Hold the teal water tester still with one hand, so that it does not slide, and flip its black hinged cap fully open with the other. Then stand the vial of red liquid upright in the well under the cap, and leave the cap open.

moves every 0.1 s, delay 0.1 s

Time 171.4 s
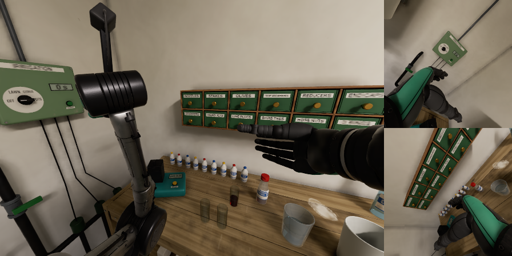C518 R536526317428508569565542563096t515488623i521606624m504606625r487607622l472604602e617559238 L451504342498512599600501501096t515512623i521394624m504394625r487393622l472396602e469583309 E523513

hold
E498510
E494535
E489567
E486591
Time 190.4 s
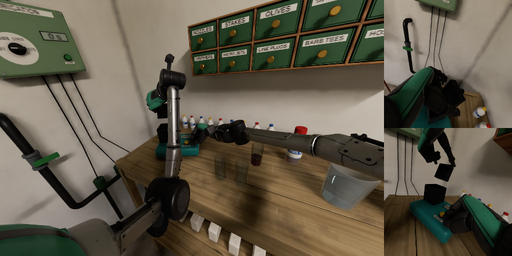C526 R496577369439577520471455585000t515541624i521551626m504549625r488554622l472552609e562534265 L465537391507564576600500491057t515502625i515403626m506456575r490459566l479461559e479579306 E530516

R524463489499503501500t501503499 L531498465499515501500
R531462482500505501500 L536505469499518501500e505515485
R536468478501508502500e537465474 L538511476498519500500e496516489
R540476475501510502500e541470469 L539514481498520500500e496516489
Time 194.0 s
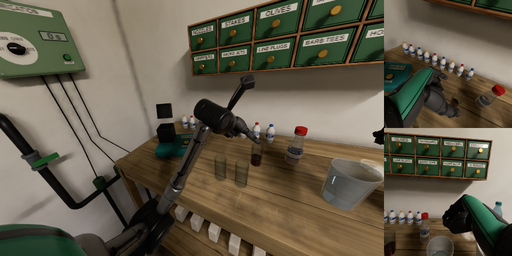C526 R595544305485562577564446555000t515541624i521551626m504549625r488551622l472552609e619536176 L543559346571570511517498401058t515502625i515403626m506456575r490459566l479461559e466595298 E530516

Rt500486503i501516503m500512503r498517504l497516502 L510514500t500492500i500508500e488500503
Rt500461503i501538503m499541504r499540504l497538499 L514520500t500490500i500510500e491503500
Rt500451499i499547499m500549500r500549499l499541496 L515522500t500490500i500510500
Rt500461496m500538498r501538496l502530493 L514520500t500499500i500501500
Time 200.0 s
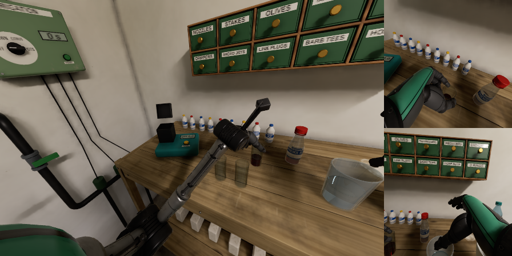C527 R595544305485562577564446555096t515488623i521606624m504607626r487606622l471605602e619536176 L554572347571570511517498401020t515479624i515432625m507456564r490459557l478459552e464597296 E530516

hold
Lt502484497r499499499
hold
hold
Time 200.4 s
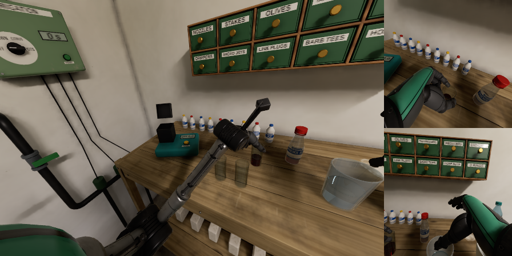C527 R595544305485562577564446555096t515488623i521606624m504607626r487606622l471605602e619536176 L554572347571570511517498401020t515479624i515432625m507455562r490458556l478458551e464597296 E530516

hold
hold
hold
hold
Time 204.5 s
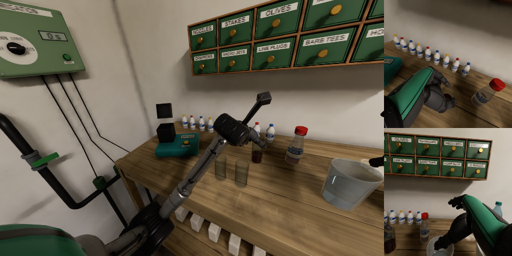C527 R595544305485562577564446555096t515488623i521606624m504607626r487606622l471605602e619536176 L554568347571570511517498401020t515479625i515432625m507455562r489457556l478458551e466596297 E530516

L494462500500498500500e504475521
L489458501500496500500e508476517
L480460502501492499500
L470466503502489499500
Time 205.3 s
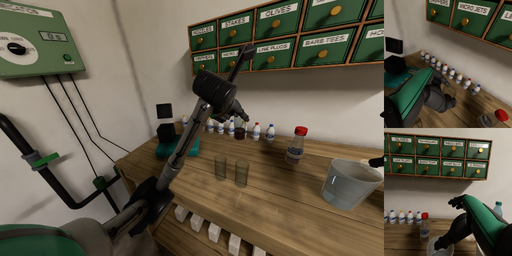C526 R595544305485562577564446555096t515488623i521606624m504607626r487606622l471605602e619536176 L535543350567567530541500409020t516479625i515432625m507455562r489457556l478458551e467583308 E530516

L469496503502486499500e443465526
L472498504501488500500e437454526
L473499504500490500500e448456516
L473498503500489499500e454456509
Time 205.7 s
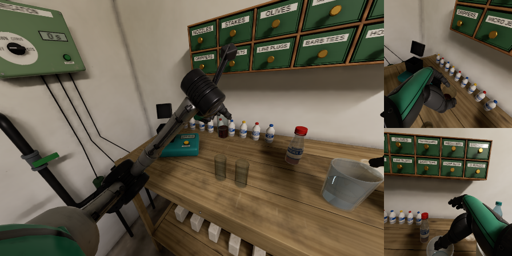C527 R595544305485562577564446555096t515488623i521606624m504607626r487606622l471605602e619536176 L521542352561565545559502419020t516479625i515432625m507455562r489457556l478458551e448571315 E530516

L468496503501486499500e453449504
L463496504501484499500e454446498
L461496505501483499500t500484496e460447492
L461496505501483499500e466452488
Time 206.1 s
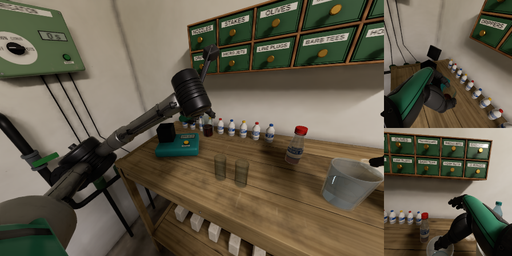C527 R595544305485562577564446555096t515488623i521606624m504607626r487606622l471605602e619536176 L507540354551563558574502433020t516479625i515432625m507455562r489457556l478458551e429551317 E530516

L461495505501483499500e471456485
L461496505501483499500e475462484
Re501500500 L462495506501483499500e479465482
L461495506501483499500e482468481
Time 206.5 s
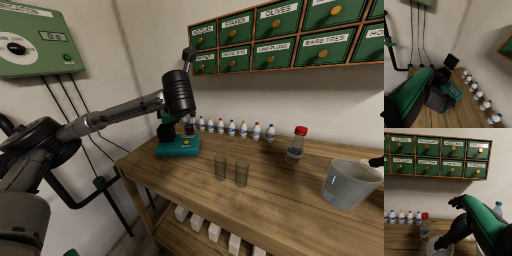C527 R595544305485562577564446555096t515488623i521606624m504607626r487606622l471605602e619536176 L490539356537560571588501453020t515479624i515432625m507455562r489457556l478458551e416533311 E530516

L460494506501483499500e485472481
L460495506501482499500e485475481
L460495507502482499500e488477481
L463496513504484499500e491486486
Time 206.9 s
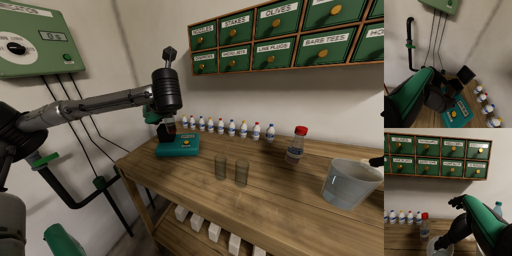C527 R595544305485562577564446555096t515488623i521606624m504607626r487606622l471605602e619536176 L473537359520558579597499476020t514479624i515432625m507455562r489457556l478458551e408521303 E530516

L469498520506486499500
L479501527508490499500t502485497
L489503530509494499500e502514508
L497503527509498499500e504515509
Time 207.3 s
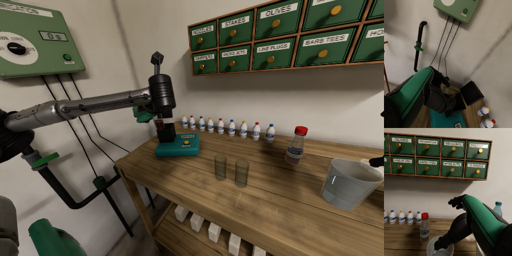C526 R595544305485562577564446555096t515488623i521606624m504607626r487606622l471605602e619536176 L461536368507550586600498493020t515479624i515432625m507455562r489457556l478458551e405520300 E530516

L500503522508499499500e504513508
L501502514
L501500506502500500500
hold
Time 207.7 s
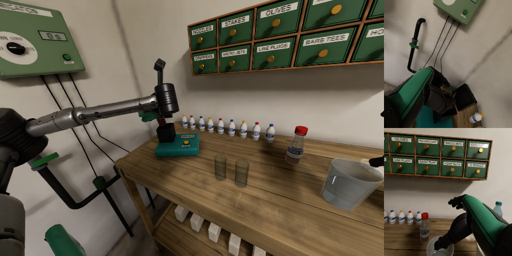C527 R595544305485562577564446555096t515488623i521606624m504607626r487606622l471605602e619536176 L461537377505543590600498495020t515479624i515432625m507455562r489457556l478458551e407524303 E530516

hold
hold
hold
hold
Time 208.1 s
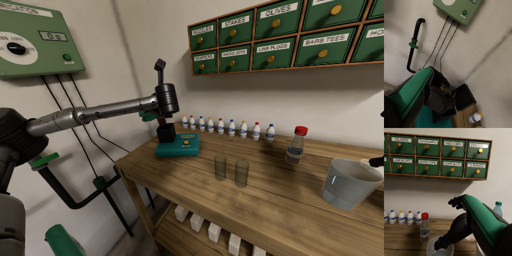C527 R595544305485562577564446555096t515488623i521606624m504607626r487606622l471605602e619536176 L461537377506542590600498495020t515479624i515432625m507455562r489457556l478458551e407524303 E530516

hold
hold
hold
hold
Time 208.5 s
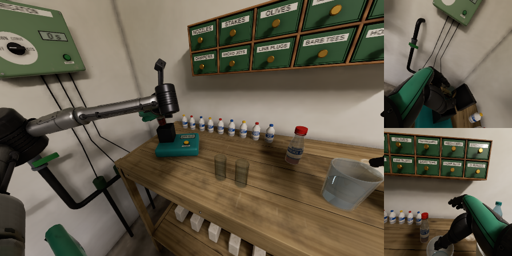C527 R595544305485562577564446555096t515488623i521606624m504607626r487606622l471605602e619536176 L461537377506542590600498495020t515479624i515432625m507455562r489457556l478458551e407524303 E530516

hold
hold
hold
hold
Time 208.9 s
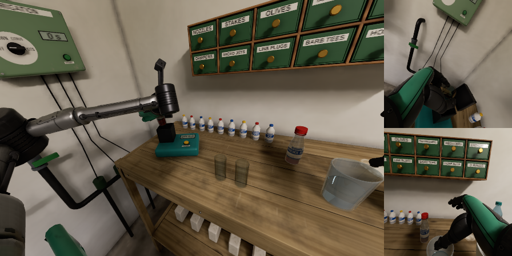C527 R595544305485562577564446555096t515488623i521606624m504607626r487606622l471605602e619536176 L461537377506542590600498495020t515479624i515432625m507455562r489457556l478458551e407524303 E530516

hold
hold
hold
hold
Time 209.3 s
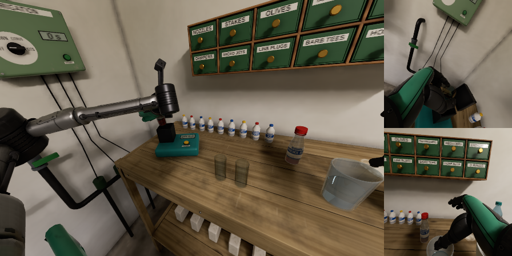C527 R595544305485562577564446555096t515488623i521606624m504607626r487606622l471605602e619536176 L461537377506542590600498495020t515479624i515432625m507455562r489457556l478458551e407524303 E530516

hold
hold
hold
hold
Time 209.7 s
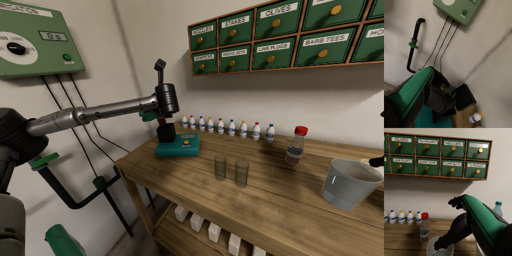C527 R595544305485562577564446555096t515488623i521606624m504607626r487606622l471605602e619536176 L461537377506542590600498495020t515479624i515432625m507455562r489457556l478458551e407524303 E530516

hold
hold
hold
hold
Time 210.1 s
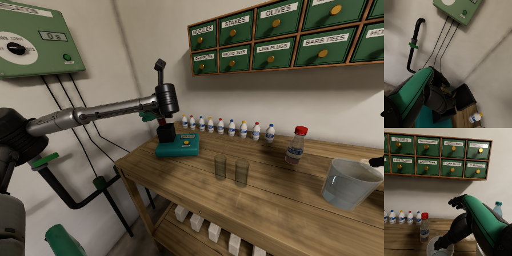C527 R595544305485562577564446555096t515488623i521606624m504607626r487606622l471605602e619536176 L461537377506542590600498495020t515479624i515432625m507455562r489457556l478458551e407524303 E530516

hold
hold
hold
hold
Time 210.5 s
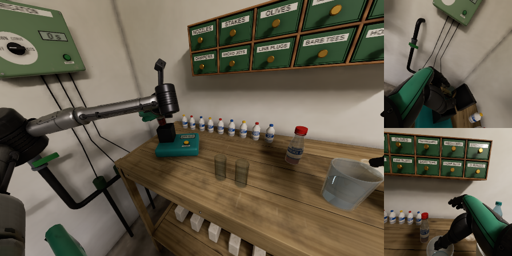C527 R595544305485562577564446555096t515488623i521606624m504607626r487606622l471605602e619536176 L461537377506542590600498495020t515479624i515432625m507455562r489457556l478458551e407524303 E530516

hold
hold
hold
hold
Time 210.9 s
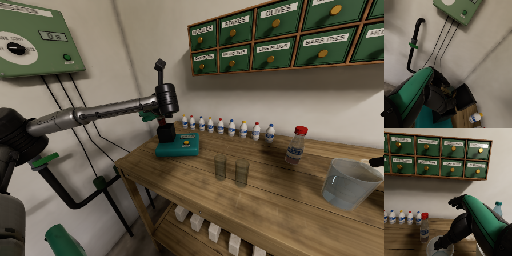C527 R595544305485562577564446555096t515488623i521606624m504607626r487606622l471605602e619536176 L461537377506542590600498495020t515479624i515432625m507455562r489457556l478458551e407524303 E530516

hold
hold
hold
hold
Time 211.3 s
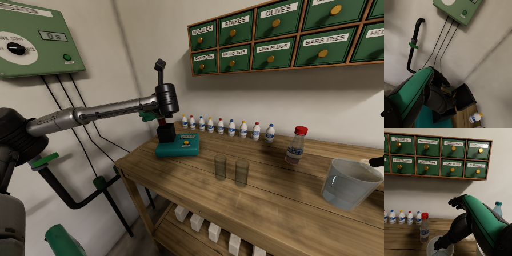C527 R595544305485562577564446555096t515488623i521606624m504607626r487606622l471605602e619536176 L461537377506542590600498495020t515479624i515432625m507455562r489457556l478458551e407524303 E530516

hold
hold
hold
hold
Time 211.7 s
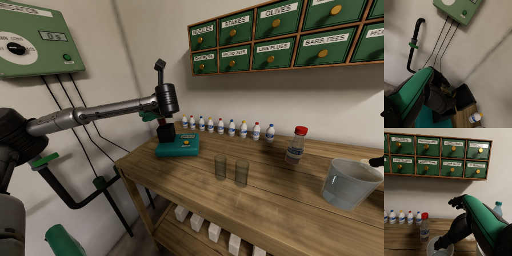C527 R595544305485562577564446555096t515488623i521606624m504607626r487606622l471605602e619536176 L461537377506542590600498495020t515479624i515432625m507455562r489457556l478458551e407524303 E530516

hold
Lt503485497
hold
hold
